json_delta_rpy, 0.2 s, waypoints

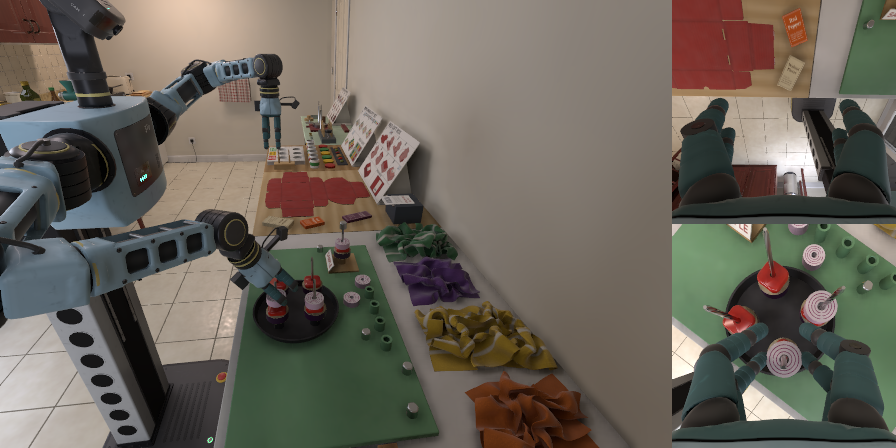R 422 -228 979, 40 30 -87, 60 -80 0, 31, tips 19 -24 131, 19 24 131, -19 25 131, -19 -25 131. L 402 304 1170, 0 0 -100, 0 -100 0, 112, tips 19 66 131, 19 -66 131, -19 -66 131, -19 66 131. Base. Camera 455 -787 1444, 13 87 -48, 99 -14 2

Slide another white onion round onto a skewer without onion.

{"right": {"position": {"x": 0.0, "y": 0.1, "z": -16.5}, "thumb": {"thumb_x": 0.0, "thumb_y": -0.4, "thumb_z": 0.3}, "index": {"index_x": 0.0, "index_y": 0.3, "index_z": 0.1}, "middle": {"middle_x": 0.0, "middle_y": -13.0, "middle_z": -3.0}, "ring": {"ring_x": 0.0, "ring_y": 13.0, "ring_z": -3.0}}, "left": {"position": {"x": -0.1, "y": 0.0, "z": 0.0}, "rotation": {"roll": -0.1, "pitch": 0.0, "yaw": 0.0}}, "base": {"forward": -0.1, "left": -0.2, "turn_left": 0.0}}
